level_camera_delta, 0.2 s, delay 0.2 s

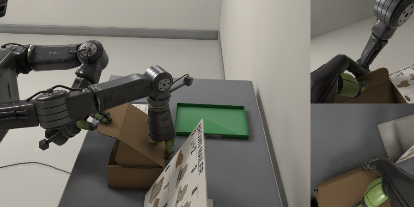R 14 769 1257, -28 78 56, 41 63 -66, 96, tips 15 -11 123, 24 104 125, 14 115 122, -10 40 66, -22 39 60. L -140 702 1232, 89 2 -46, -3 100 0, 0, tips 18 -42 123, 26 -55 127, 7 -54 126, -10 -42 56, -22 -41 51. Base. Camera 1723, 0 46 89, 100 -1 0

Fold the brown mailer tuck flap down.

R495503500500501503493t500499500i500500500m487478504l500500500 L525519500500499493501t499496498i497506498m500504498r500499500l501501501 B500500500
